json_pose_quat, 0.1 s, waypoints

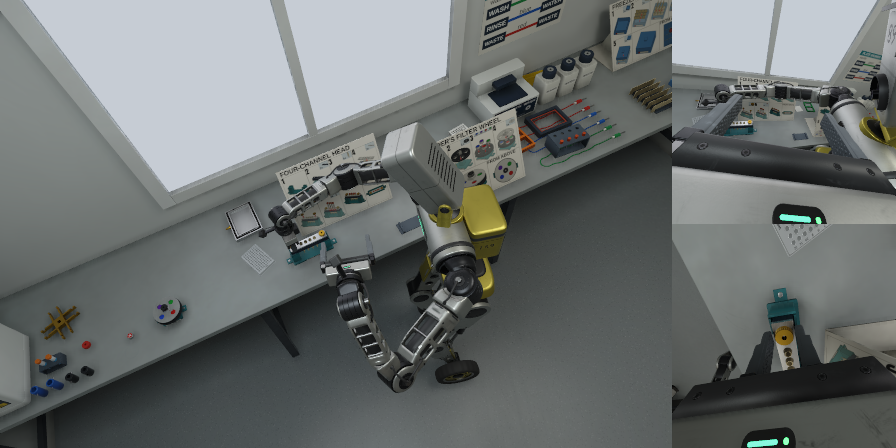R 568 -217 101, 0 0 -100, 31 -95 0, 31. L 345 97 559, -5 -97 -25, -100 5 3, 110. Base. Camera 307 735 1629, 4 -55 -83, -98 15 -15
{"right": {"position": [0.568, -0.217, 0.101], "rotation": [0.001, 0.988, 0.156, -0.002], "gripper": 0.031}, "left": {"position": [0.345, 0.097, 0.559], "rotation": [0.451, 0.552, -0.566, 0.415], "gripper": 0.110}, "base": [0.000, 0.000, 0.000]}

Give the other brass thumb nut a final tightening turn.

{"right": {"position": [0.568, -0.218, 0.101], "rotation": [0.001, 0.837, 0.548, -0.001]}, "left": {"position": [0.345, 0.099, 0.559]}, "base": [0.001, 0.000, 0.001]}
